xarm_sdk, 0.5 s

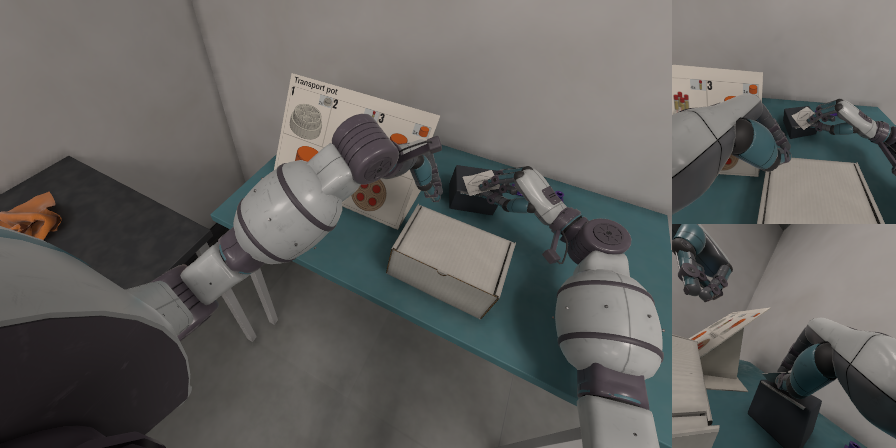R 809 -18 112, 31 75 -59, 41 45 79, 0, tips 22 48 152, 26 64 154, 9 54 85. L 649 86 193, 15 -55 -82, -96 -27 1, 0, tips 21 -50 153, 26 -67 155, 9 -54 85. Base. Head 29 50. Camera 122 37 674, 56 31 -77, 48 -88 0
right.set_servo_cartesian([809.2, -18.1, 112.4, 126.6, -9.4, 150.3])
right.set_gripper_position(0)
right.move_thumb(21.8, 48.0, 152.0)
right.move_index(25.5, 64.2, 153.7)
right.move_middle(9.0, 54.0, 85.5)
left.set_servo_cartesian([649.1, 86.5, 193.1, 179.4, -34.9, -73.7])
left.set_gripper_position(0)
left.move_thumb(20.8, -50.4, 152.8)
left.move_index(25.8, -67.0, 155.1)
left.move_middle(8.6, -54.5, 85.1)
base.move(0.0, 0.0, 0.0)
head.move(28.8, 50.5)

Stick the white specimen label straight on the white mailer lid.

right.set_servo_cartesian([760.2, -13.3, 171.7, 121.4, -12.5, 146.6])
right.move_thumb(21.3, 47.5, 151.9)
right.move_index(25.0, 63.7, 153.7)
right.move_middle(9.0, 55.2, 82.5)
left.set_servo_cartesian([648.5, 86.4, 193.2, 179.4, -34.9, -73.7])
left.move_thumb(20.9, -53.1, 152.0)
left.move_index(25.6, -64.2, 154.5)
left.move_middle(8.8, -54.4, 84.8)
